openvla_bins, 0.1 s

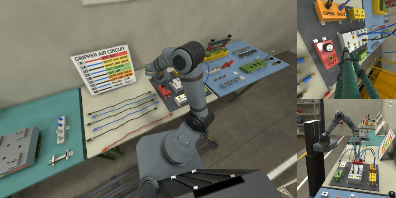R 175 -132 806, 52 11 85, 35 -93 -10, 25. Base. Head -13 55. Camera 709, 0 -57 -82

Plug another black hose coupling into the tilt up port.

113 138 125 123 130 120 51 128 128 128 128 128
